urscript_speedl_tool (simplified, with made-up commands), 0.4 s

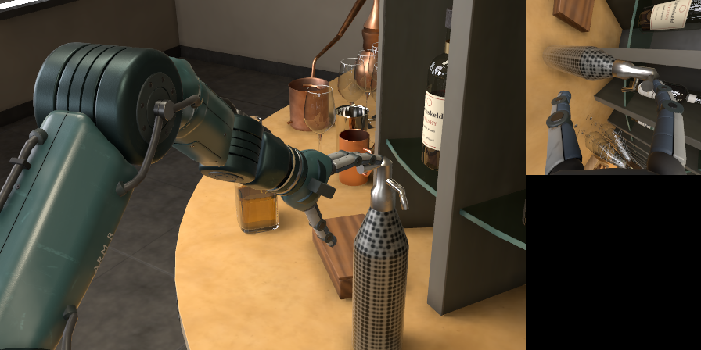R 97 435 764, 65 58 49, 47 -81 35, 106, tips 0 -64 122, 10 55 126, -10 62 123. Camera 744, -2 46 89, 100 5 0

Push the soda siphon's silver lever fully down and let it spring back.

speedl(in_tool([0.001, 0.128, -0.072, 0.00, 0.00, 0.00]), a=5)
rq_move(31)
set_thumb([0.000, 0.000, 0.000])
set_index([0.000, 0.017, 0.003])
set_middle([0.000, 0.000, 0.000])
